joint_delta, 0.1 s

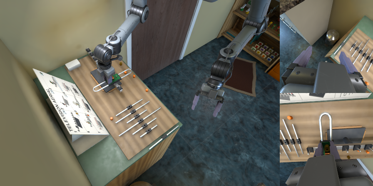R joints -1 1 -4 95 9 -94 11, 424 -239 141, 0 0 -100, -27 -96 0, 25. L joints -33 16 -6 124 11 -51 16, 372 297 207, 63 11 -76, 17 -98 0, 94. Torso joints 653. Base. Camera 881 197 967, -48 -24 -84, -50 87 4

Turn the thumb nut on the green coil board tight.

R498492525502385501335500
